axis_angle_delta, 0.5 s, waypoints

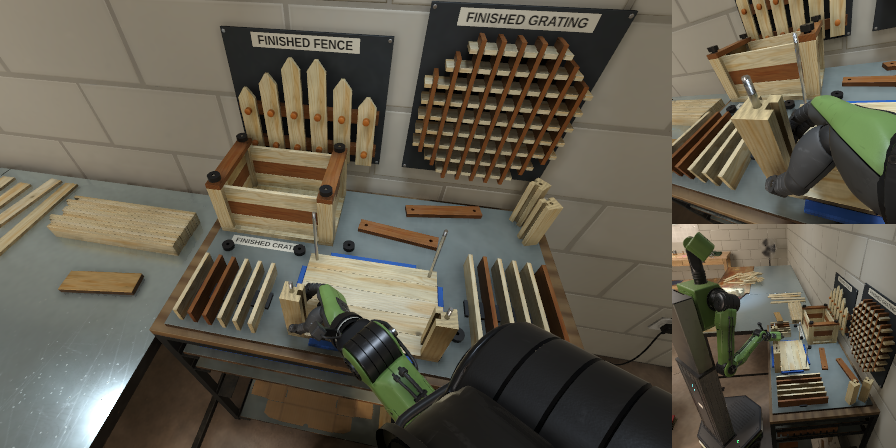R 417 -165 927, 51 51 -70, 70 -71 0, 50, tips 15 14 125, 24 79 125, 6 79 126, -10 41 62. Base. Head -35 47. Camera 115 -46 1529, 56 -39 -73, -58 -82 0

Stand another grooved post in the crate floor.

position: -1.2 -1.2 0.9; gripper: 4.7; thumb: 0.0 0.3 0.0; index: 0.0 -0.1 0.0; middle: 0.0 -0.3 0.0; ring: 0.0 -0.1 0.3
base: 0.0 0.0 0.0
